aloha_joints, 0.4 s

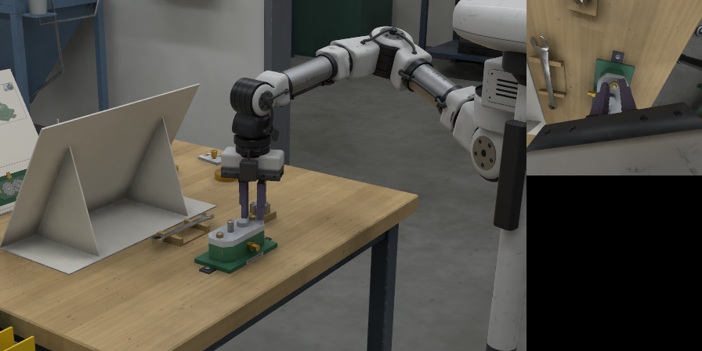R joints 15 109 -91 111 -73 82 147, 585 304 71, 0 0 -100, -79 -61 0, 19. Torso joints 596. Base. Camera -591 1314 683, 71 -62 -33, -66 -75 0
[0.270, 1.897, -1.590, 1.936, -1.268, 1.434, 2.557, 0.17, 0.596, 0.000, 0.000, 0.000]

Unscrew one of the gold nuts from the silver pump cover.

[0.270, 1.900, -1.592, 1.936, -1.267, 1.432, 2.578, 0.00, 0.596, 0.000, 0.000, 0.000]
